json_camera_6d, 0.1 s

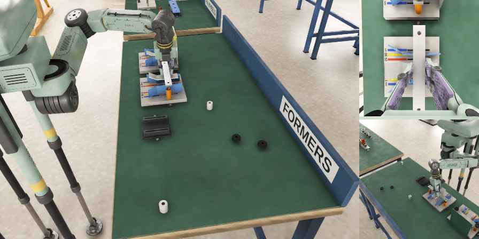R -58 -212 1201, 0 55 83, 99 -11 7, 26. Base. Camera 687, -4 -78 -63
{"arm": {"position": [-0.058, -0.212, 1.201], "rotation": [-0.134, -0.827, 0.546, 0.991, -0.112, 0.074], "gripper": 0.026}, "base": [0.000, 0.000, 0.000]}

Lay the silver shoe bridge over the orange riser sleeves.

{"arm": {"position": [-0.059, -0.210, 1.203], "rotation": [-0.142, -0.826, 0.546, 0.990, -0.117, 0.080], "gripper": 0.000}, "base": [0.000, 0.000, 0.000]}
